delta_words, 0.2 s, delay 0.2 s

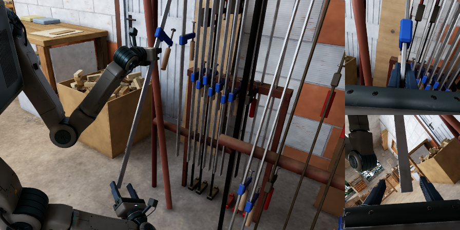R -168 685 729, -48 -22 85, 64 58 51, 70. L -55 258 1083, 50 5 87, 87 -12 -49, 8. Camera 1406, 2 46 89, 100 -3 0

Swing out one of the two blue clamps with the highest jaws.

R left 16 up 6 away 35 tipaway 0 L left 1 up 4 near 2 tipaway 1 close 8
